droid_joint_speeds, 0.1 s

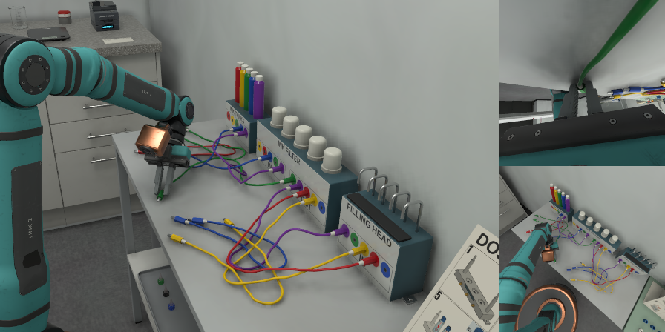R joints -44 5 116 -13 100 164, 415 279 16, -32 -61 -72, 89 -46 0, 15. Camera 240 -906 710, 29 84 -46, 95 -32 2

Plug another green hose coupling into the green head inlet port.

[0.00, 0.00, 0.00, 0.00, 0.00, 0.00, 1.00]
